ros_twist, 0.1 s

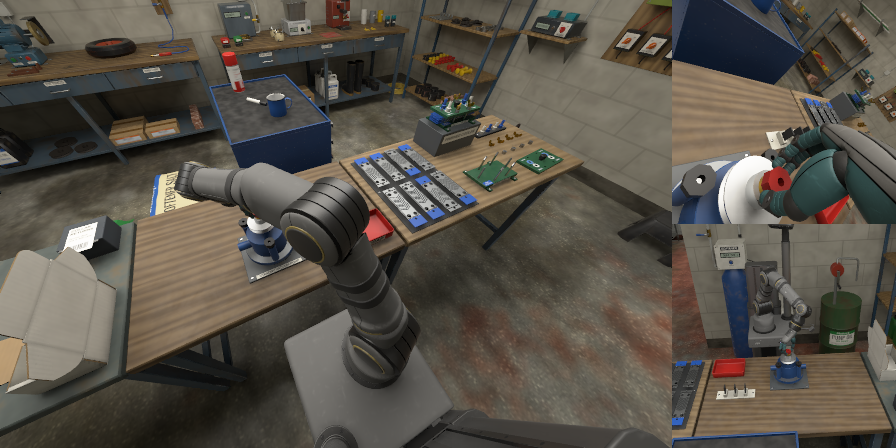R 496 135 183, -1 1 -100, 53 -85 -1, 24, tips 13 21 104, 20 56 105, 5 58 105. Base. Camera 7 126 659, 56 -28 -78, -45 -89 0

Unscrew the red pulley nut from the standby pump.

twist: {linear: {x: 0.000, y: 0.000, z: 0.000}, angular: {x: -0.02, y: -0.06, z: 1.95}}
gripper: {position: 0.009}
thumb: {thumb_x: 0.000, thumb_y: 0.016, thumb_z: 0.000}
index: {index_x: 0.000, index_y: 0.000, index_z: 0.000}
middle: {middle_x: 0.002, middle_y: -0.013, middle_z: -0.007}
cmd_vel: {linear: {x: 0.000, y: 0.000}, angular: {z: 0.00}}
